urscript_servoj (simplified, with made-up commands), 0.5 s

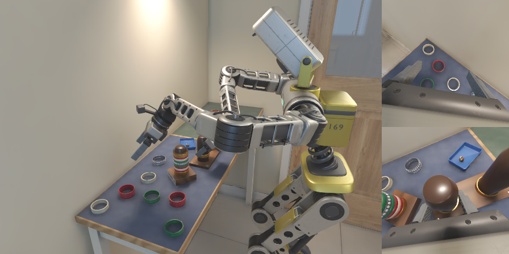R joints 100 -6 -113 103 -118 92 133, 421 33 57, 63 -23 -74, -34 -94 0, 59. L joints 106 49 -103 96 61 -71 -109, 600 279 185, 64 20 -74, 29 -96 0, 110. Torso joints 336. Base. Camera 190 1043 640, 24 -88 -41, -97 -25 -3
right: servoj([1.7536, -0.0991, -1.9770, 1.8054, -2.0567, 1.6024, 2.3192])
right: rq_move(119)
left: servoj([1.8560, 0.8508, -1.7958, 1.6831, 1.0717, -1.2427, -1.9107])
left: rq_move(0)
set_torso([0.336])
set_base([0.000, 0.000, 0.0000])

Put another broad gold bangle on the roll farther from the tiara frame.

right: servoj([1.7056, -0.1126, -2.0214, 1.7864, -2.1052, 1.5753, 2.3421])
right: rq_move(79)
set_base([0.000, 0.000, -0.0001])
